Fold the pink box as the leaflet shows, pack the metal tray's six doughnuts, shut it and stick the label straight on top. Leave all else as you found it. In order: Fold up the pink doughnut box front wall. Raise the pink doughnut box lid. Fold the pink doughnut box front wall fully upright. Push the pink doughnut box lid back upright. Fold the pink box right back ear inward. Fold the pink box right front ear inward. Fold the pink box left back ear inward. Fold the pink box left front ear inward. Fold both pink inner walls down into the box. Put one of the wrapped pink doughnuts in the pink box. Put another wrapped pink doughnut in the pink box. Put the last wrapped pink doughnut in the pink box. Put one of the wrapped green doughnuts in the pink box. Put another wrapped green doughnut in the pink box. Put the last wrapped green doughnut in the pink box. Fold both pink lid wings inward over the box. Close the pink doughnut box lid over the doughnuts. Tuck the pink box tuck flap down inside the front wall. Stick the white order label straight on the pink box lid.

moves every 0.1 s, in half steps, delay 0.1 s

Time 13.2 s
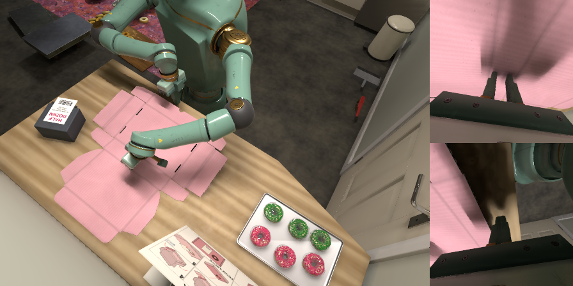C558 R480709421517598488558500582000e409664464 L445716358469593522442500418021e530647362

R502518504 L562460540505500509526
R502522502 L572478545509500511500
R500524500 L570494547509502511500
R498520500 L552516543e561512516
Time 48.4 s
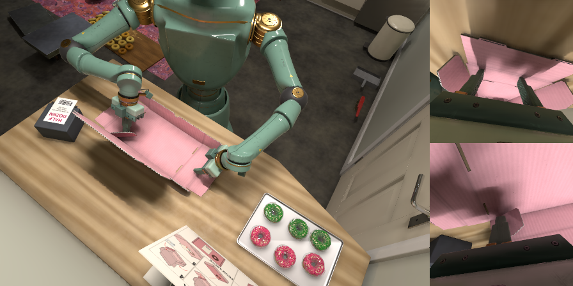C558 R433710387483591462584494447000e381670447 L507717357452582532444500417073e581663392

R459500574
R458496580508502499500
R464490585518502496500
R490480581539504492500
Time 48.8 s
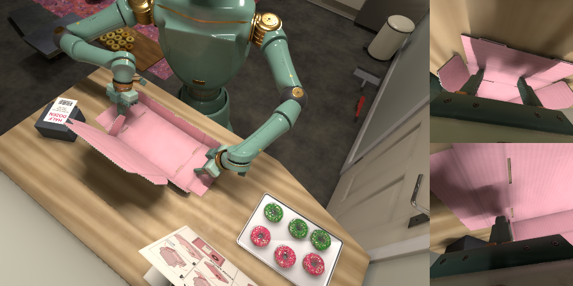C558 R426709401483592464584494446000e374668459 L507717357452582532444500417073e581663392

R518468580561504490500
R533462578567504488500
R539464578559504490500
R550474581537504494500
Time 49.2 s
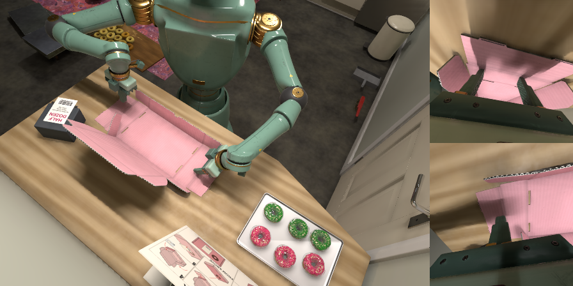C558 R428703420490599501583509445000e373657458 L507717357452582532444500417073e581663392

R559492580
R551530557506500501500
R534560525
R506550482
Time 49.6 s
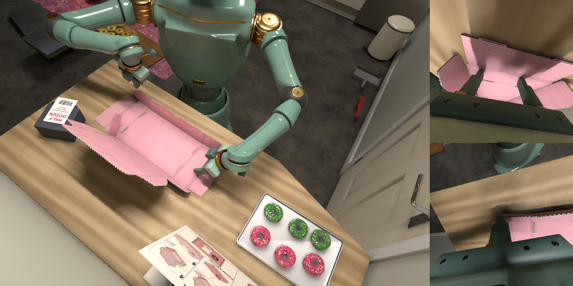C558 R439703436492598517582516446000e376654451 L507717357452582532444500417073e581663392

R483524450
R474510433
R475504429
R491502429
